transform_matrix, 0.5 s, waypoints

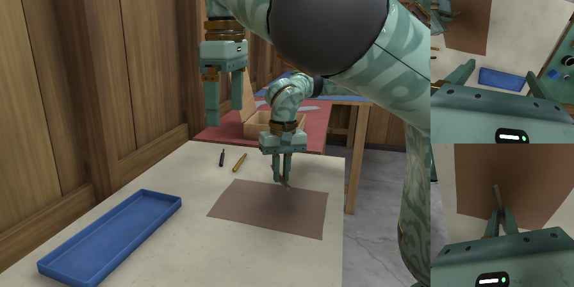R 439 -45 61, -1 -1 -100, 87 49 -1, 14. L 501 191 288, 0 0 -100, 0 100 0, 110. Base. Camera 303 711 423, 37 -87 -34, -92 -38 -2
right matrix: -0.489 0.872 -0.008 0.439 0.872 0.489 -0.008 -0.045 -0.003 -0.011 -1.000 0.061; gripper: 0.014
left matrix: -1.000 -0.001 0.000 0.501 -0.001 1.000 0.000 0.191 0.000 0.000 -1.000 0.288; gripper: 0.110
base: 0.000 0.000 0.000

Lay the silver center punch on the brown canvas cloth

right matrix: 0.008 1.000 0.002 0.480 1.000 -0.008 0.001 0.016 0.001 0.002 -1.000 0.029; gripper: 0.000
left matrix: -1.000 -0.001 0.000 0.501 -0.001 1.000 0.000 0.191 0.000 0.000 -1.000 0.287
